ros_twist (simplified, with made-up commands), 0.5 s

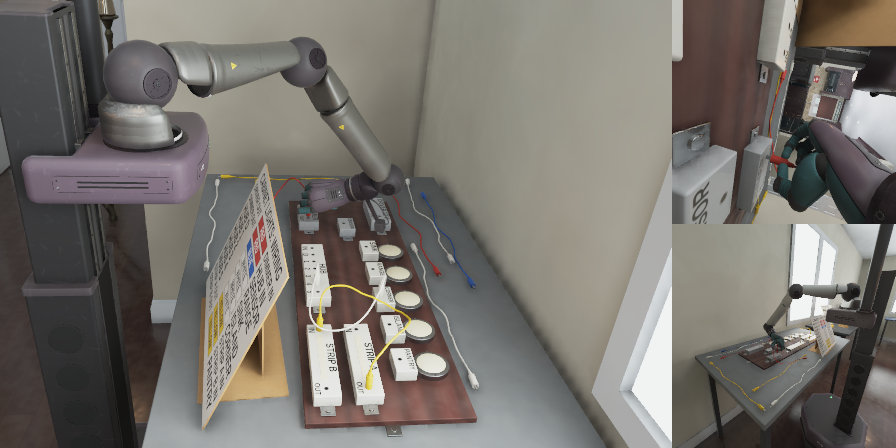R 369 349 864, -43 74 -52, -87 -49 2, 1, tips 18 35 106, 19 56 108, 7 45 63, -10 43 56, -22 42 51. Base. Camera 259 -981 1510, 12 88 -46, 99 -11 6

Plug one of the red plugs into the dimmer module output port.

twist: {linear: {x: 0.000, y: 0.000, z: -0.008}, angular: {x: 0.00, y: 0.00, z: 0.00}}
gripper: {position: 0.000}
thumb: {thumb_x: 0.004, thumb_y: 0.030, thumb_z: -0.022}
index: {index_x: 0.006, index_y: -0.027, index_z: -0.024}
middle: {middle_x: 0.000, middle_y: -0.001, middle_z: 0.000}
ring: {ring_x: 0.001, ring_y: 0.003, ring_z: 0.000}
little: {little_x: 0.000, little_y: 0.000, little_z: 0.000}
cmd_vel: {linear: {x: 0.000, y: 0.000}, angular: {z: 0.000}}
